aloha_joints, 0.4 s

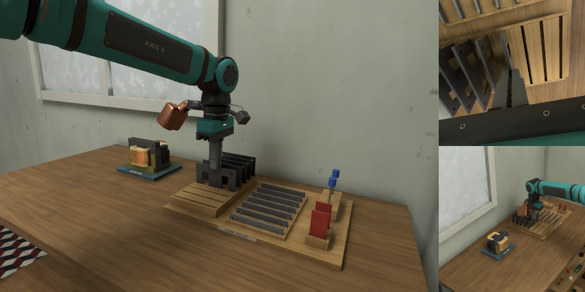R joints 37 12 92 0 76 -104, 626 -431 97, 0 0 -100, -92 40 0, 3. Camera -12 -509 324, 96 10 -27, 11 -99 1
[0.651, 0.204, 1.610, 0.002, 1.326, -1.814, 0.03]

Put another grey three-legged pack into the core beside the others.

[0.652, 0.200, 1.580, 0.002, 1.361, -1.815, 0.00]
